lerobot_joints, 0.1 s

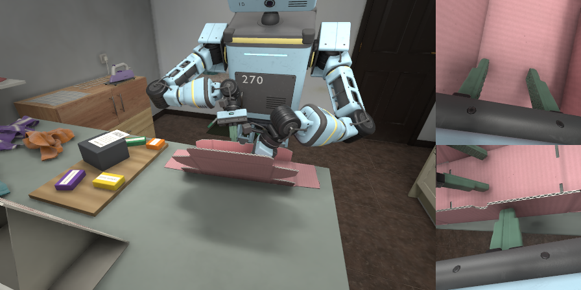R joints 80 34 -84 135 27 -88 86, 405 -54 904, 57 24 -79, 20 -97 -16, 0. L joints 70 21 -54 94 65 -81 -29, 499 12 868, 5 -49 -87, -100 -8 -1, 55. Torso joints 444. Base. Camera 1114 113 1305, -83 -27 -49, -31 95 -1
{"right_j1.pos": 80.4, "right_j2.pos": 33.6, "right_j3.pos": -83.7, "right_j4.pos": 134.9, "right_j5.pos": 26.7, "right_j6.pos": -88.2, "right_j7.pos": 86.2, "right_grip.pos": 0, "left_j1.pos": 70.0, "left_j2.pos": 20.6, "left_j3.pos": -54.2, "left_j4.pos": 94.3, "left_j5.pos": 65.0, "left_j6.pos": -80.9, "left_j7.pos": -29.4, "left_grip.pos": 50, "t1.pos": 444.0, "forward.pos": 0.0, "left.pos": 0.0, "turn_left.pos": 0.0}

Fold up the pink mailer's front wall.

{"right_j1.pos": 81.4, "right_j2.pos": 33.9, "right_j3.pos": -84.3, "right_j4.pos": 131.2, "right_j5.pos": 25.8, "right_j6.pos": -84.2, "right_j7.pos": 85.0, "right_grip.pos": 0, "left_j1.pos": 69.4, "left_j2.pos": 20.4, "left_j3.pos": -55.3, "left_j4.pos": 93.4, "left_j5.pos": 63.5, "left_j6.pos": -80.2, "left_j7.pos": -30.0, "left_grip.pos": 50, "t1.pos": 442.1, "forward.pos": -0.1, "left.pos": 0.0, "turn_left.pos": 0.0}
